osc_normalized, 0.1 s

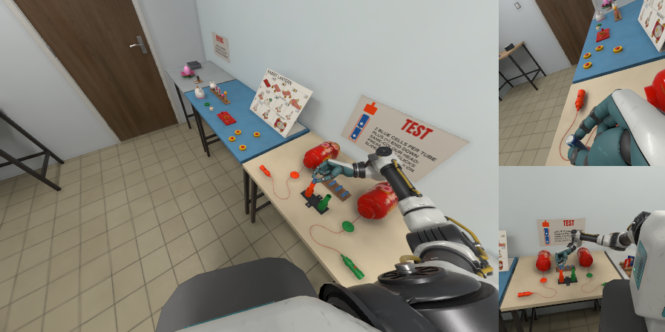R 423 -387 133, -18 86 -48, 98 19 -3, 2, tips 15 34 124, 16 59 125, 7 44 66, -10 41 59, -22 41 53. Base. Camera 75 -23 690, 64 -14 -76, -21 -98 0

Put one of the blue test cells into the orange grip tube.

[-0.001, -0.007, -0.013, 0.046, 0.006, 0.000, 1.00, 0.000, 0.000, 0.000, 0.000, 0.000, 0.000, 0.000, 0.000, 0.000, 0.000, 0.000, 0.000, 0.000, 0.000, 0.000, 0.000, 0.000, 0.000]
